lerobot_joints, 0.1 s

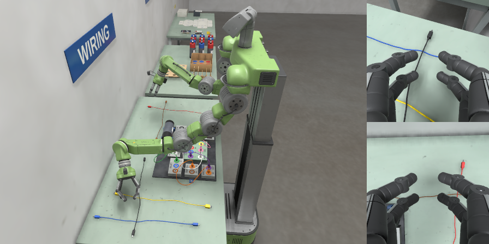R joints 20 -18 92 43 47 -116 111, 568 -338 1024, 41 0 -91, 0 -100 0, 30, tips 18 -23 147, 18 23 146, -18 23 147, -18 -23 147. L joints 9 34 8 49 -7 -124 -132, 554 462 890, -26 72 -64, 94 33 -1, 29, tips 18 23 146, 18 -23 146, -18 -23 147, -18 23 147. Torso joints 729. Base. Camera 233 1230 1925, 6 -80 -59, -100 -8 0
{"right_j1.pos": 20.2, "right_j2.pos": -17.9, "right_j3.pos": 92.5, "right_j4.pos": 43.0, "right_j5.pos": 47.0, "right_j6.pos": -116.1, "right_j7.pos": 111.0, "right_grip.pos": 24, "right_thumb_x.pos": 18.4, "right_thumb_y.pos": -23.2, "right_thumb_z.pos": 146.6, "right_index_x.pos": 18.4, "right_index_y.pos": 23.2, "right_index_z.pos": 146.4, "right_middle_x.pos": -18.4, "right_middle_y.pos": 23.1, "right_middle_z.pos": 146.7, "right_ring_x.pos": -18.4, "right_ring_y.pos": -22.8, "right_ring_z.pos": 146.5, "left_j1.pos": 8.8, "left_j2.pos": 34.4, "left_j3.pos": 8.4, "left_j4.pos": 49.4, "left_j5.pos": -6.8, "left_j6.pos": -123.8, "left_j7.pos": -132.2, "left_grip.pos": 23, "left_thumb_x.pos": 18.4, "left_thumb_y.pos": 22.8, "left_thumb_z.pos": 146.3, "left_index_x.pos": 18.4, "left_index_y.pos": -22.6, "left_index_z.pos": 146.3, "left_middle_x.pos": -18.4, "left_middle_y.pos": -23.0, "left_middle_z.pos": 146.7, "left_ring_x.pos": -18.4, "left_ring_y.pos": 22.7, "left_ring_z.pos": 146.5, "t1.pos": 728.7, "forward.pos": 0.0, "left.pos": 0.0, "turn_left.pos": 0.0}

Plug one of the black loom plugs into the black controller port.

{"right_j1.pos": 20.2, "right_j2.pos": -17.9, "right_j3.pos": 92.5, "right_j4.pos": 43.0, "right_j5.pos": 47.0, "right_j6.pos": -116.2, "right_j7.pos": 111.1, "right_grip.pos": 24, "right_thumb_x.pos": 18.4, "right_thumb_y.pos": -22.5, "right_thumb_z.pos": 146.5, "right_index_x.pos": 18.4, "right_index_y.pos": 23.3, "right_index_z.pos": 146.4, "right_middle_x.pos": -18.4, "right_middle_y.pos": 22.6, "right_middle_z.pos": 146.6, "right_ring_x.pos": -18.4, "right_ring_y.pos": -23.4, "right_ring_z.pos": 146.5, "left_j1.pos": 11.5, "left_j2.pos": 30.0, "left_j3.pos": 5.6, "left_j4.pos": 51.0, "left_j5.pos": -26.7, "left_j6.pos": -108.1, "left_j7.pos": -141.5, "left_grip.pos": 23, "left_thumb_x.pos": 18.4, "left_thumb_y.pos": 22.7, "left_thumb_z.pos": 146.3, "left_index_x.pos": 18.4, "left_index_y.pos": -23.1, "left_index_z.pos": 146.1, "left_middle_x.pos": -18.4, "left_middle_y.pos": -23.1, "left_middle_z.pos": 146.7, "left_ring_x.pos": -18.4, "left_ring_y.pos": 22.7, "left_ring_z.pos": 146.5, "t1.pos": 728.6, "forward.pos": 0.0, "left.pos": 0.0, "turn_left.pos": 0.0}
